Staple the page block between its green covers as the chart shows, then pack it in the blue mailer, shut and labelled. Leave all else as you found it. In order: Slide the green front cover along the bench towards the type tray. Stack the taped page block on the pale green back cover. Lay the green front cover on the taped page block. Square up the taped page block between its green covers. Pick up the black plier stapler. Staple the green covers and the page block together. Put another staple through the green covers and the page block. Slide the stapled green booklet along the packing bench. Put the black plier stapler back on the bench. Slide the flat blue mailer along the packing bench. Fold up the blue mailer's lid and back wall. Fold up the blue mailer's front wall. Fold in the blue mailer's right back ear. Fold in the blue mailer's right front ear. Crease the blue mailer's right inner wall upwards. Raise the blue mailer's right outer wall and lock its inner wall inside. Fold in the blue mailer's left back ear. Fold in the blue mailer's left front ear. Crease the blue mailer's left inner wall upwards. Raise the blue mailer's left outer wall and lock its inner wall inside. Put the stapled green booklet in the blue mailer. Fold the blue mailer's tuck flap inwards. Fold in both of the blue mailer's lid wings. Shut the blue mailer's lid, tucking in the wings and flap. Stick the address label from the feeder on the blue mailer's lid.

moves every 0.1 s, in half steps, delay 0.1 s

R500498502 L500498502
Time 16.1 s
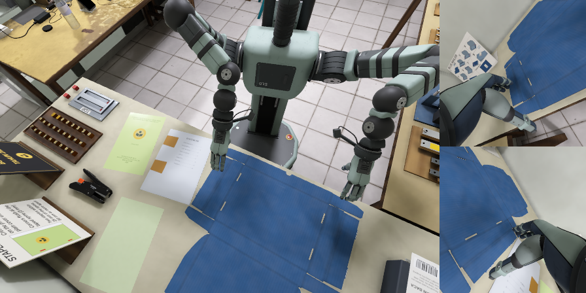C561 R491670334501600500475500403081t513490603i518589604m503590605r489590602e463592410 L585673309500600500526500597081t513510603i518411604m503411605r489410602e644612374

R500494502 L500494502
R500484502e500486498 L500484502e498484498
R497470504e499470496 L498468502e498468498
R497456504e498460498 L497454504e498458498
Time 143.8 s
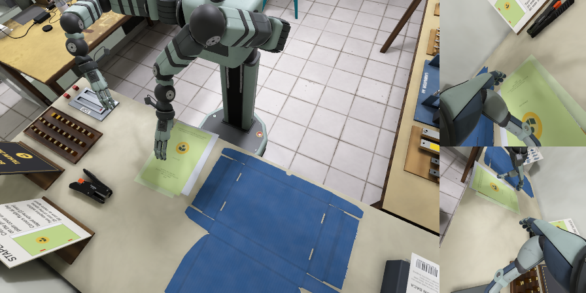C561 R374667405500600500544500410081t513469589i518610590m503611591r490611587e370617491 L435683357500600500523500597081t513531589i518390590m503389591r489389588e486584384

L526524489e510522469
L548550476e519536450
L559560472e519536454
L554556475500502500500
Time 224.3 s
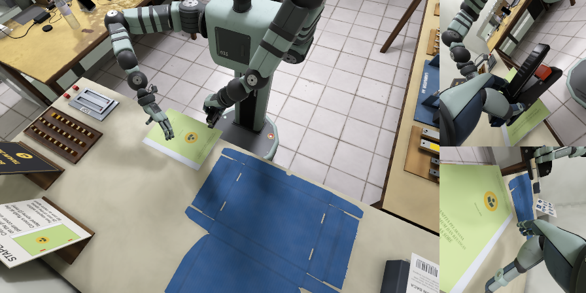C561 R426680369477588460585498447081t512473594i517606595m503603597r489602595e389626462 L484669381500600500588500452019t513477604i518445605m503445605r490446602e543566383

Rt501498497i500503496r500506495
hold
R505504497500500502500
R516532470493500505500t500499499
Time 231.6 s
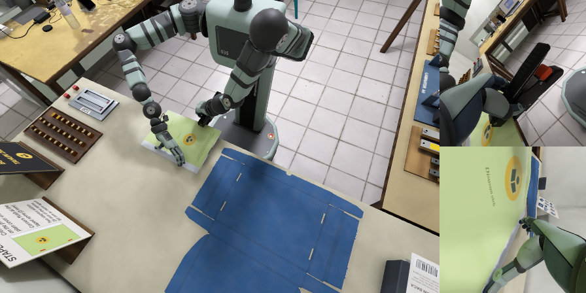C561 R431700348472581449585496448081t515468589i520610590m503610591r489611588e395638443 L473691393505599512583503445019t513477604i518445605m504446605r490446602e521584372

R468526455i504493504e519512466 L473498450
R468526455t503502502e521514465 L472496452
R468526453t502502502e526514459 L472496452
R466526453t502502502i503494504 L475498450
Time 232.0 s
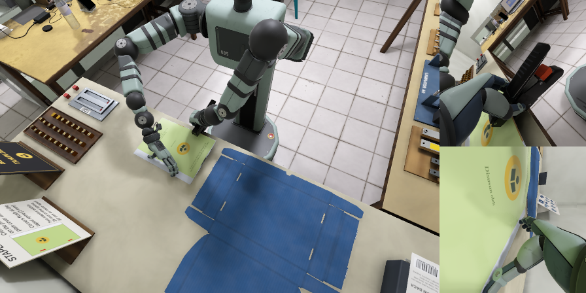C561 R425700337472581449585496448081t515468588i520610589m503610591r489611588e398638436 L467691383505599513583503445019t513477604i518445605m504446605r490446602e521588369

R468526453 L475500450
R468526453t502502503i503493505 L475500450
R468526453 L472498452
R468526453 L473498450500498500500
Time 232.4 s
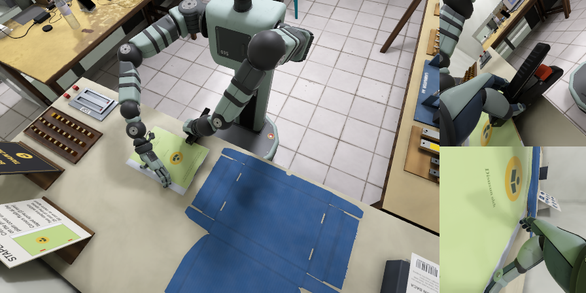C561 R419701326473581449585496448081t513468588i519610589m503610591r489611588e404639427 L461691372505599513583503445019t513477604i518445605m504446605r490446602e520593365

R468524453t504502502i504493506 L473498450
R470526457i504493506 L476498452
R475524464t505502502 L479498461
R478530473504502503500i504492506 L482498469
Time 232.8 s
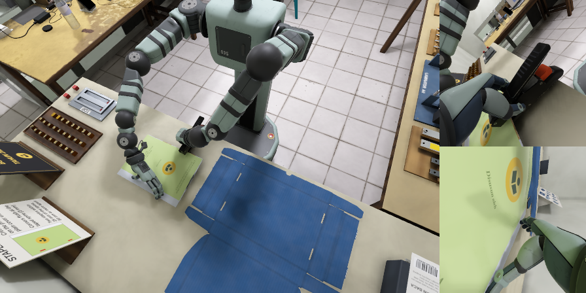C561 R413701316473581449585496448081t512469589i517611589m503610591r489611588e414639417 L455691362505599513584503445019t513477604i518445605m504446605r490446602e519599362

R481526475i505492506 L486498474
R490522486t506502502 L490498482
R498520498t507502502 L495500491
hold
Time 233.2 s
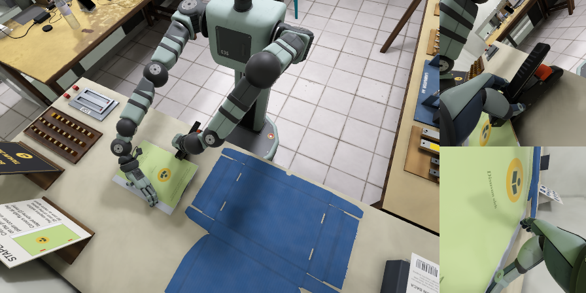C561 R410701310472582449585497448081t512469589i516611589m503610591r489611588e430644407 L453691356505599513584503445019t513477604i518445605m504446605r490446602e519603360

Rt506502502i507492506
hold
Rt506502502
Ri507491506 L498500500
Rt506502502
hold
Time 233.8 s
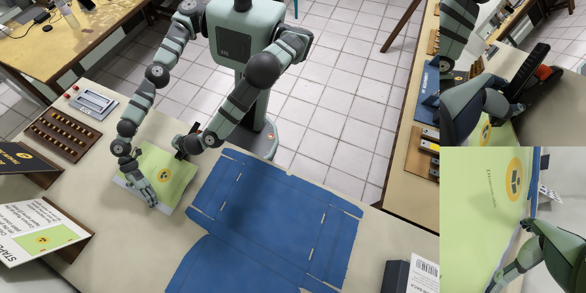C561 R410701310472581449585496448081t512469589i517611590m503610591r489611588e431644406 L452691356505599513584503445019t513477604i518445605m504446605r490446602e519603361

Ri507491506
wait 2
Ri508491506 L500500500
L500506500
L498510500
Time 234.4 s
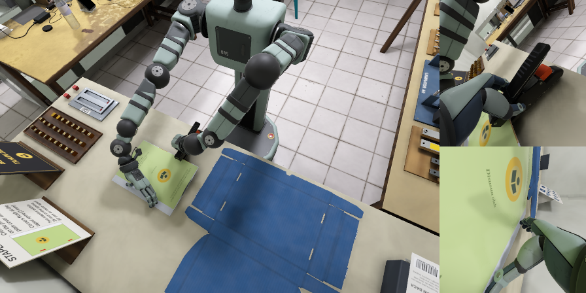C561 R410701310472581449585496448081t513469589i517610590m503610591r489611588e431644406 L452691356505599513584503445019t513477604i518445605m504446605r490446602e519603361

L498510500
L500508500
L500508500t503471488r500505499
R500500502500500500500 L500498500
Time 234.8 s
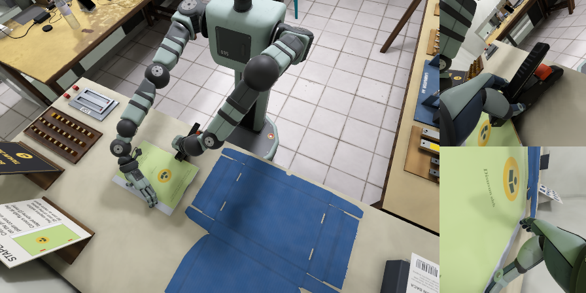C561 R410701310472581449585496448081t513469589i517610590m503610591r489611588e431644406 L452693356504599513584503445019t513477604i518445605m504446605r490446602e518605360

hold
Ri506491505
Ri503493504
Rt502502502i502493503
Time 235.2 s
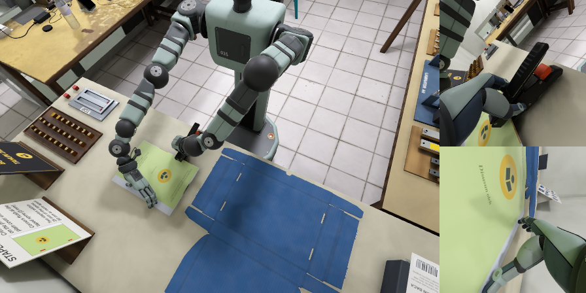C561 R409700309473581449585495448081t516469589i522608591m503610591r489611588e430644406 L452693356505599513584503445019t514477604i518445605m504446605r489447603e518604360

Rt501502502i501494503
R498502516t500502502i500494503
R490482529t499502502i500495503
R481460538i500496503
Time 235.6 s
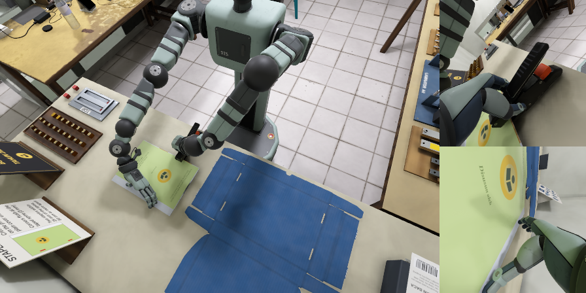C561 R409700310473581449585496448081t516469590i521606592m503610591r489611588e423640410 L452693356505599513584503445019t514477604i518445605m504446605r489447603e518604360

R476440543t498500500i498501500
R479434548t498499499i497505497
R491440561509498491500t498498498i497506496
R505450579519496482500
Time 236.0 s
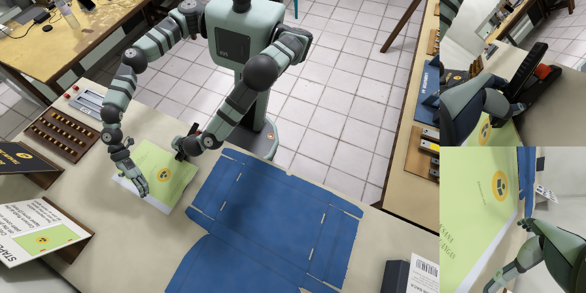C561 R404690318472581449585496447081t514470590i520606593m503610591r489611588e410633419 L452693356505599513584503445019t514477604i518445605m504446605r489447602e518604361

R514458587523494477500
R518458589526494475500
R518458589526494475500
R518458589526494475500 Lt501471488r501505498
